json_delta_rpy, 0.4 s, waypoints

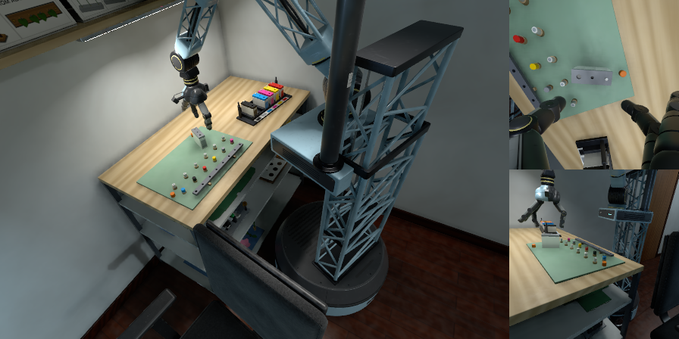R 578 303 947, 0 -1 -100, 100 -4 0, 98, tips 0 -62 176, 30 125 157, 0 59 178, -30 124 157. Base. Camera -406 684 1606, 60 -38 -70, -61 -79 -9

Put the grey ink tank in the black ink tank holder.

{"arm": {"position": {"x": -3.4, "y": 39.0, "z": -17.3}, "rotation": {"roll": 0.0, "pitch": 0.1, "yaw": -0.7}, "grip": 0.64, "thumb": {"thumb_x": 0.0, "thumb_y": 0.0, "thumb_z": 0.2}, "index": {"index_x": 0.0, "index_y": -0.9, "index_z": 0.5}, "middle": {"middle_x": 0.0, "middle_y": 0.4, "middle_z": 0.0}, "ring": {"ring_x": 0.0, "ring_y": -0.4, "ring_z": 0.4}}}
